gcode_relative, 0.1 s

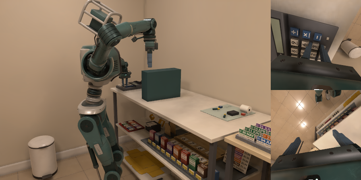R 342 -236 397, 0 0 -100, 0 100 0, 110. L 127 780 47, -1 0 -100, -87 -50 1, 27. Base. Camera 296 -1483 562, -3 97 -24, 100 2 -2

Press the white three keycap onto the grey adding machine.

T2 G91 G1 X-0.8 Y-0.2 Z0.5 A0.0 B0.0 C0.0 S35.9
